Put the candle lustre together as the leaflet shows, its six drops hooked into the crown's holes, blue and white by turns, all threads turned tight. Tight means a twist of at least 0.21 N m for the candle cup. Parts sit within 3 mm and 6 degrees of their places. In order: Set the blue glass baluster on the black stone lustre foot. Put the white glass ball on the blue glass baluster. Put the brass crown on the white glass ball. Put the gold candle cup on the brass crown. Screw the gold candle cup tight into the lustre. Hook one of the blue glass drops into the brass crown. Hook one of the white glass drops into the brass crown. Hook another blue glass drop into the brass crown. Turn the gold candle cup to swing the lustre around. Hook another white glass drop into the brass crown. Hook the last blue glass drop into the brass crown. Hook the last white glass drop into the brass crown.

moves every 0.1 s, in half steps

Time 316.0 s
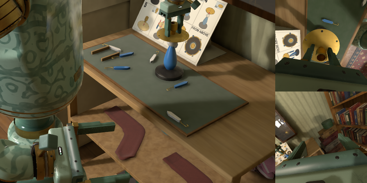C535 R498645409595507531529525408110e376632409 L537689622500600499420500440044e491582642

L500500500500500500460
L500500500500500500460
L500500500500500500461
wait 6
L500502500
hold
hold
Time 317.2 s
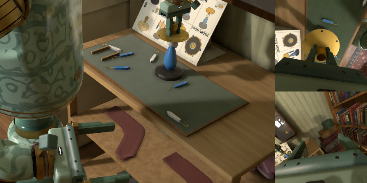C535 R498645409595507531529525408110e376632409 L537689622500600499420500440029e491582642

L500502500500500500515
hold
hold
L500500500
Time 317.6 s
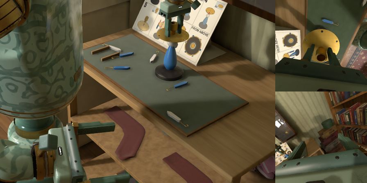C535 R498645409595507531529525408110e376632409 L537689621500600499420500440044e491582642

L500500500500500500460
L500500500500500500460
L500500500500500500467
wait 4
L500502500
hold
hold
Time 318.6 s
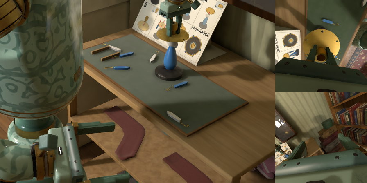C535 R498645409595507531529525408110e376632409 L537689621500600499420500440029e492581642

L500502500498500500515
hold
L498500500500500500500
hold
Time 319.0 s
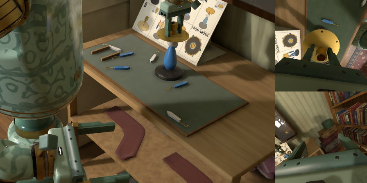C535 R498645409595507531529525408110e376632409 L537689621500600499420499440044e491582642

L500500500500500500460
L500500500500500500460
L500500500500500500461
hold
hold
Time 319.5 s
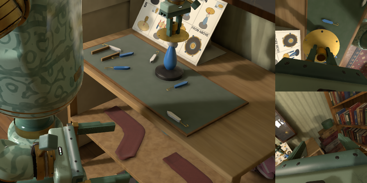C535 R498645409595507531529525408110e376632409 L537689621500600499420500440029e491582642

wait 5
L500502500
hold
hold
L500502500500500500515
hold
L498500500
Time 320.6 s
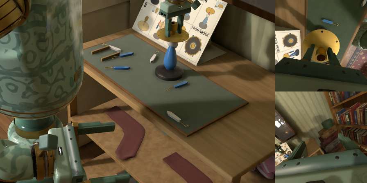C535 R498645409595507531529525408110e376632409 L537689621500600499420500440044e492582642

hold
hold
hold
L500500500500500500460
L500500500500500500460
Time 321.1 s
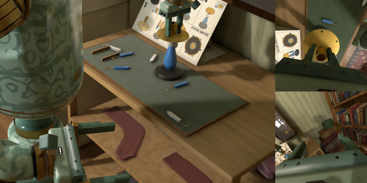C535 R498645409595507531529525408110e376632409 L537689621500600499420500440029e491581642

L500500500500500500471
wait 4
L500502500
hold
hold
L500502500500500500515
hold
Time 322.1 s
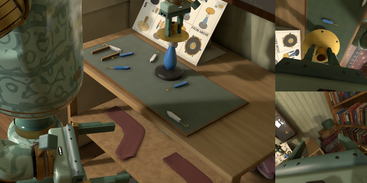C535 R498645409595507531529525408110e376632409 L537689621500600499420500440044e491582642

hold
L498500502
L500500502500500500460
L500500500500500500460
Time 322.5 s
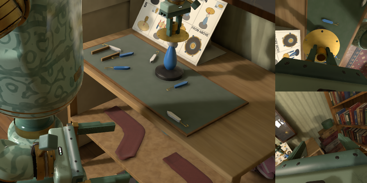C535 R498645409595507531529525408110e376632409 L537689621500600499420499440029e491582642

L500500500500500500471
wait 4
L500502500
hold
hold
L500502500500500500515
hold
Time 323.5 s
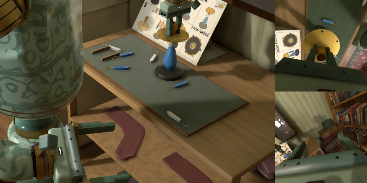C535 R498645409595507531529525408110e376632409 L537689621500600499420500440034e491582642

L500500500
hold
hold
L500500500500500500460
L500500500500500500460
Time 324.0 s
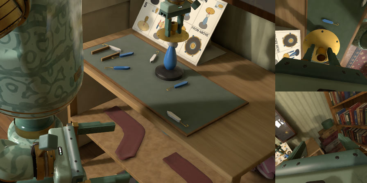C535 R498645409595507531529525408110e376632409 L537689621500600499420500440030e492581642

L500500500500500500470
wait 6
L500502500
hold
hold
L500502500500500500515
hold
